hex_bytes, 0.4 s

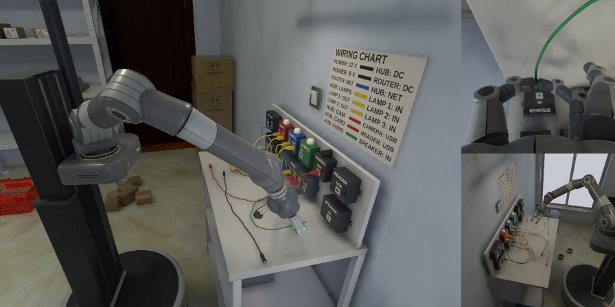R 218 604 665, 44 88 18, -27 -6 96, 2, tips 0 -17 158, 30 94 176, 0 8 160, -30 94 176. Camera 671, 0 45 89, 100 1 0

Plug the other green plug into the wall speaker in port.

5C08C9A158917FD914FFF80084F7DA8008008008007A77BF800800800
